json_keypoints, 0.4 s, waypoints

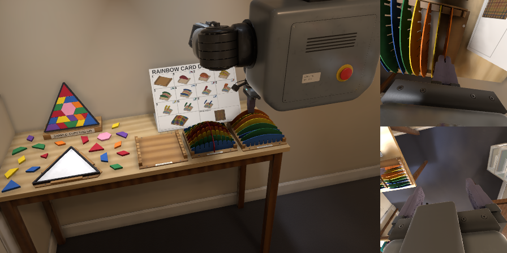R 465 -437 411, 0 0 -100, 0 -100 0, 94. L 466 -48 88, 0 0 -100, 100 -2 0, 2. Base. Camera -777 506 840, 83 -18 -53, -23 -97 -4
{"right": {"points": [465.1, -437.2, 531.2, 465.1, -380.2, 411.2, 465.0, -494.2, 411.2]}, "left": {"points": [465.8, -48.0, 207.7, 476.7, -48.2, 87.7, 455.1, -47.9, 87.7]}, "base": [0.0, 0.0, 0.000]}

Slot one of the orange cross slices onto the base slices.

{"right": {"points": [465.4, -437.1, 531.1, 465.4, -380.1, 411.1, 465.4, -494.1, 411.1]}, "left": {"points": [463.0, -33.7, 292.7, 472.3, -35.4, 172.7, 452.3, -33.2, 172.8]}, "base": [-0.1, 0.2, 0.000]}
